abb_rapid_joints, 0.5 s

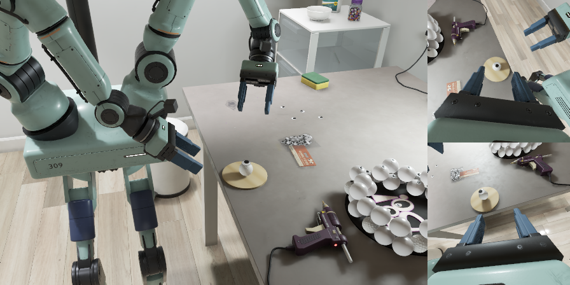R joints -49 39 -4 131 144 25 -5, 192 226 105, 11 76 -64, 99 -13 1, 64. L joints 85 -2 -8 132 50 73 22, 81 408 164, 66 -34 -67, -47 -89 0, 60. Torso joints 287. Camera 953 92 635, -82 20 -53, 23 97 0
T_ROB_R: MoveAbsJ [-48.7,38.7,-4.3,131.3,143.6,25.4,-4.7], vmax, fine, tool0;
T_ROB_R: g_MoveTo 64.0;
T_ROB_L: MoveAbsJ [85.1,-2.2,-8.4,132.3,50.0,73.0,22.2], vmax, fine, tool0;
T_ROB_L: g_MoveTo 59.6;
Set_torso [287.1];

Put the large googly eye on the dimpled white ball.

Stop;
